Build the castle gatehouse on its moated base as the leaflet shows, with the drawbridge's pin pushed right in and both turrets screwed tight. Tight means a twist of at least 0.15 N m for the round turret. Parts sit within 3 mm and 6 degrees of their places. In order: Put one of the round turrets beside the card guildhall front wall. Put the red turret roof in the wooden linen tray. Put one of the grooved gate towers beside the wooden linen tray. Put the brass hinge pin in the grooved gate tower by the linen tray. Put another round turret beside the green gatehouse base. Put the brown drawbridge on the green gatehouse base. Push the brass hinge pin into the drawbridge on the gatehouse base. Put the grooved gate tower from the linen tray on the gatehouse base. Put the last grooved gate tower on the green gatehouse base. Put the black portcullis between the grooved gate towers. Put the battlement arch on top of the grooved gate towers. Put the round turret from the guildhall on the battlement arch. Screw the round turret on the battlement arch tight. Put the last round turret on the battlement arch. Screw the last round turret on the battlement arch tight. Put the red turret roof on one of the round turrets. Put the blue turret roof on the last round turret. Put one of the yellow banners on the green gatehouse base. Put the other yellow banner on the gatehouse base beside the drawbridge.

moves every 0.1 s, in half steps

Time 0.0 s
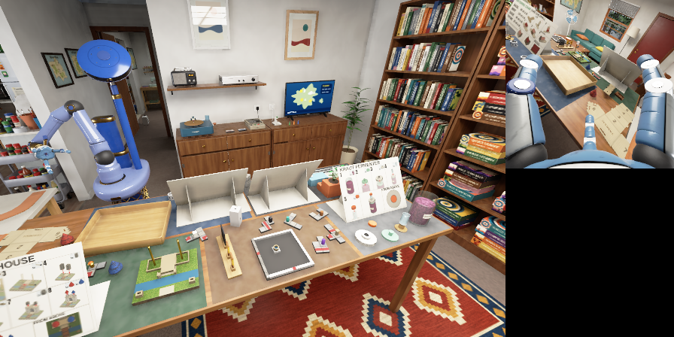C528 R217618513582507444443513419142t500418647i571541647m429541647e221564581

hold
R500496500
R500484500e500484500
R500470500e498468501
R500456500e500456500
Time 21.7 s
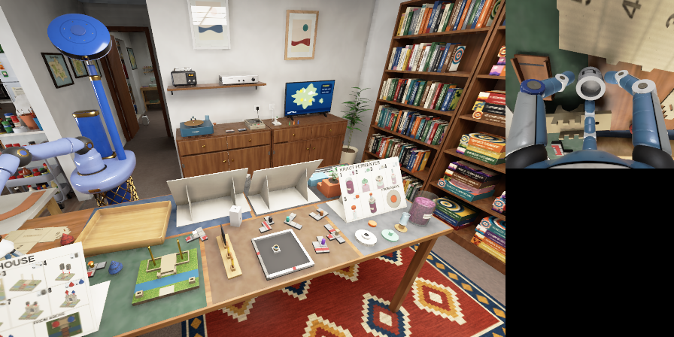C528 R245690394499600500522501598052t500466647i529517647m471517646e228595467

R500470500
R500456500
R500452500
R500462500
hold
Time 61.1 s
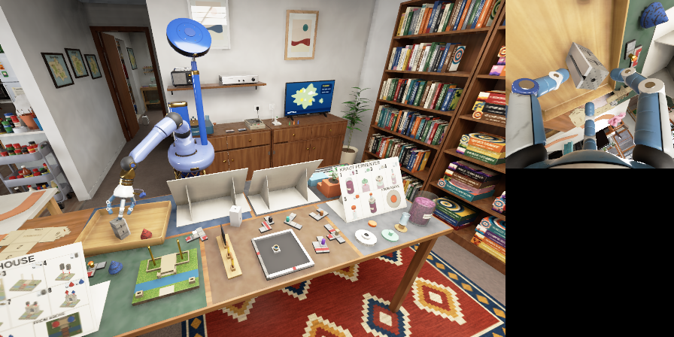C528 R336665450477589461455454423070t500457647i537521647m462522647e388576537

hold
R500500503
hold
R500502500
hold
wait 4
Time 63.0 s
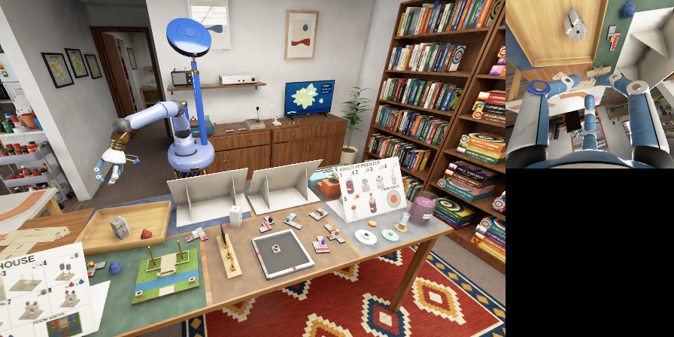C528 R337618451469588464485458410034t500475646i521512646m479512646e390562547

R535434526510484513500t500499501i502501501m498501501
R553454537510484513500
R571474551510484513500m498501501
R583490560511484514500
R591500567512482513500e564472572
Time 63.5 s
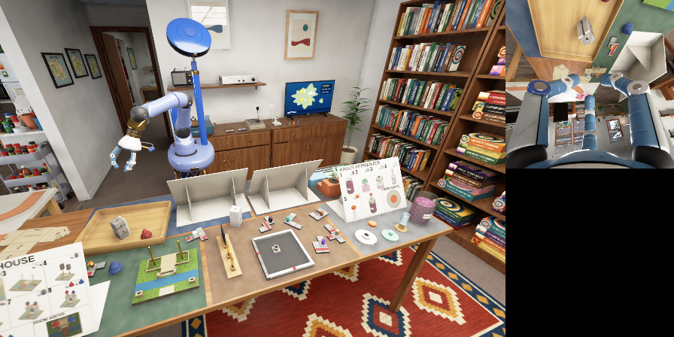C528 R354608463464587466504465407036t500474647i522513646m478513646e400553560

R593504567511484512500
R595504569511484512500
R595504569512484513500
R593502567512484513500
R593504567514484512500
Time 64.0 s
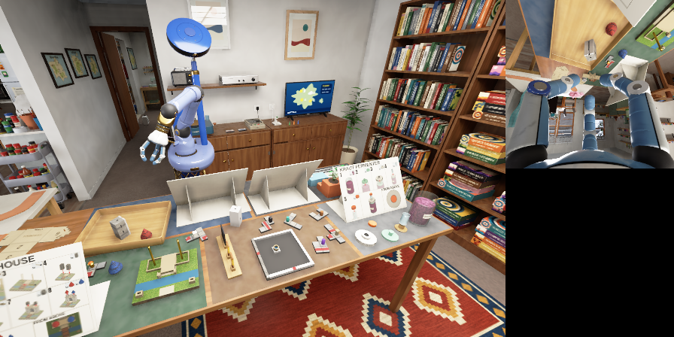C528 R378608481459585467523475406036t500474647i522513646m478513646e413547580

R593504567514484512500e535496566
R593504567514484512500
R595504569514484512500
R592504568512484513500
R593504567514484512500
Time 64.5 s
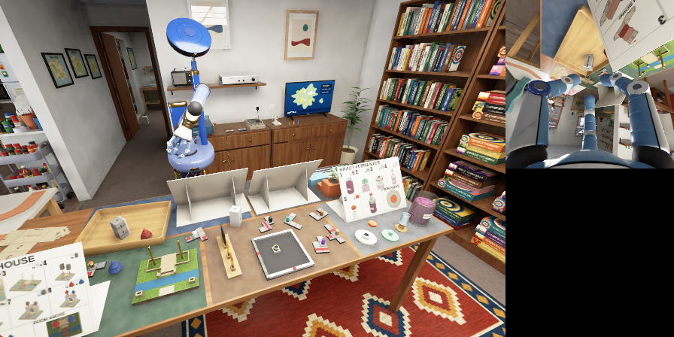C528 R402608499455584470539488409036t500474647i522513646m478513646e420546597

R596506568514486512500
R596506568514486512500e524512545
R595504569514484512500e524516542
R595504569513484510500e522516536
R593504567514484509500e522516529
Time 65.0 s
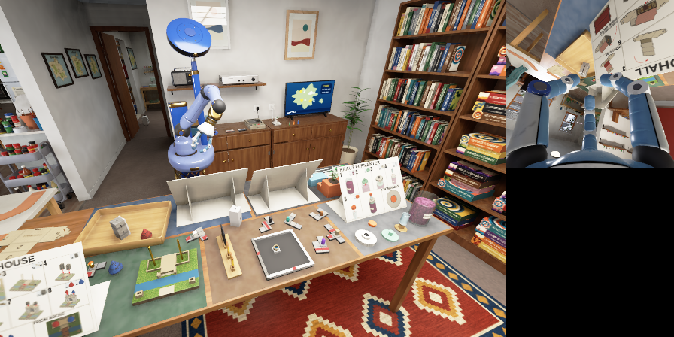C528 R426608517450582472553503415036t500474647i522513646m478513646e425549609

R595504566516484511500e522518523
R596506568516484511500
R595506569514486512500
R595504569516486511500
R593506567516486511500
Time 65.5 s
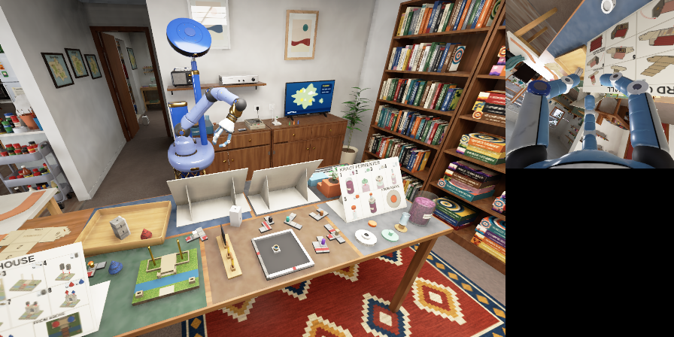C528 R450608535445580475563520425036t500474647i522513646m478513646e432554614

R591512564516484511500
R581524557516484511500e534540499
R566540548516484508500e534542499
R547564532516486508500
R531584521517486510500
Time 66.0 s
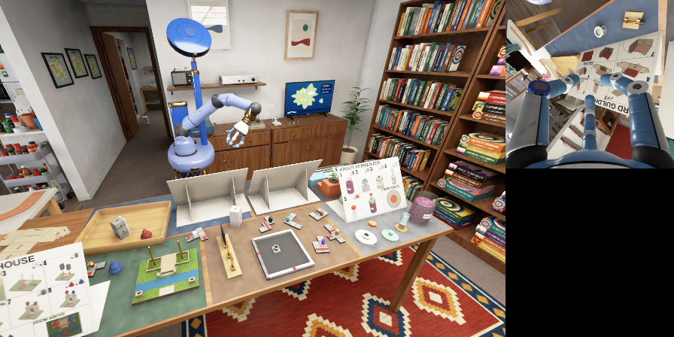C528 R466618548441578477570535438036t500474647i522513646m478513646e440564614

R516602508517484510500
R507612502517484510500
R502616499516486508500
R502616499516486508500e526548495
R502616499516484508500
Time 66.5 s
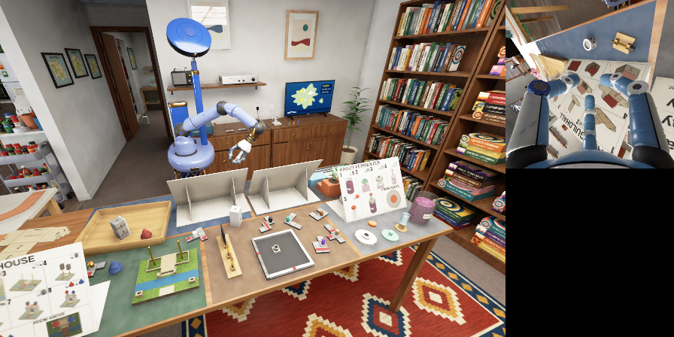C528 R468647548437575481573550454036t500474647i522513646m478513646e447576612

R500616500516484508500
R499616498516484508500
R502612499516486508500
R502592499514488505500
R500568500510492503500e511540492
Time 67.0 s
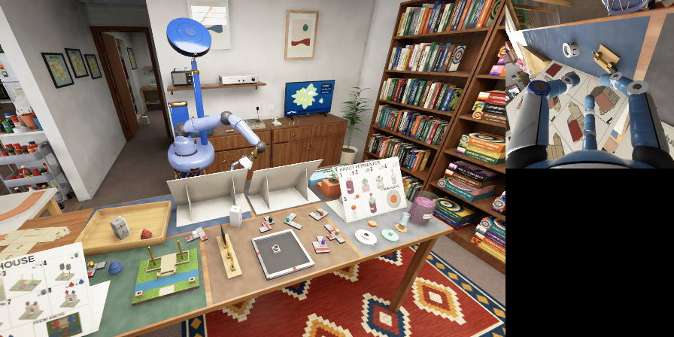C528 R468673548434573483574560470036t500474647i522513646m478513646e453592607

R498536501506496501500
R500514500
hold
R500502500
hold
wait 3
